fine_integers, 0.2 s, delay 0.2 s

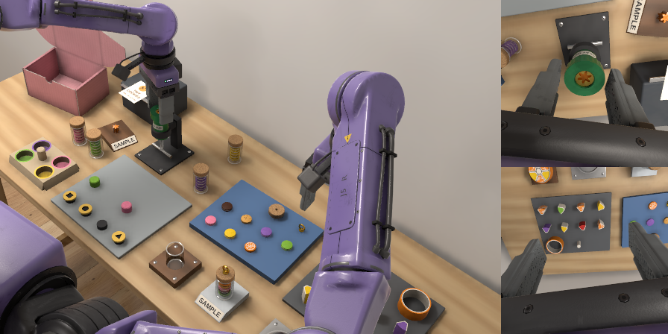R 440 -388 308, 0 0 -100, 0 100 0, 94. L 619 119 137, -1 0 -100, 42 91 -1, 51. Base. Camera -163 -599 983, 62 38 -69, 57 -82 7
43997,-38829,30792,-5,-31415,1,9400,61930,11874,13707,-6723,-30620,67,5099,0,0,0

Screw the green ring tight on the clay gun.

44005,-38859,30779,-5,-31417,-7,9400,61987,11838,13703,9606,-29810,10,5099,-5,0,2
